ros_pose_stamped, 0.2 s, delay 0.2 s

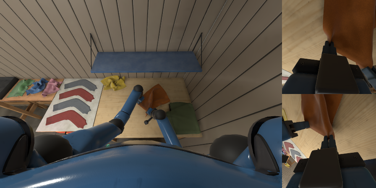R 397 -65 99, 40 27 -88, -47 -76 -45, 7. L 519 21 60, 0 0 -100, -62 -78 0, 5. Base. Head 0 58. Camera 99 0 887, 53 0 -85, 0 -100 0
right_pose: {position: {x: 0.3966, y: -0.0649, z: 0.0987}, orientation: {x: -0.925, y: 0.285, z: -0.157, w: 0.194}}
right_gripper: {position: 0.0066}
left_pose: {position: {x: 0.5190, y: 0.0214, z: 0.0600}, orientation: {x: -0.944, y: 0.329, z: 0.001, w: 0.002}}
left_gripper: {position: 0.0048}
base: {forward: 0.0000, left: 0.0000, turn_left: 0.000}
head: {pan: 0.000, tilt: 1.012}

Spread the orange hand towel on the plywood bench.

right_pose: {position: {x: 0.3961, y: -0.0654, z: 0.1227}, orientation: {x: -0.925, y: 0.286, z: -0.156, w: 0.193}}
right_gripper: {position: 0.0073}
left_pose: {position: {x: 0.5194, y: 0.0215, z: 0.0839}, orientation: {x: -0.944, y: 0.329, z: 0.000, w: 0.003}}
left_gripper: {position: 0.0021}
base: {forward: -0.0001, left: -0.0001, turn_left: 0.000}
